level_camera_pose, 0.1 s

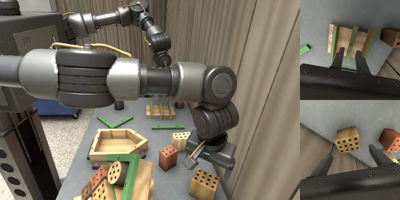R 170 425 367, 13 97 18, -84 1 55, 95. L 61 454 843, 0 100 0, 100 0 4, 30. Base. Camera 1392, 1 48 88, 100 -1 0
R542606342513597518416501555095 L515613461500600500600500504030 B500500500

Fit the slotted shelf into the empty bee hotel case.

L516617461500600500600500504030
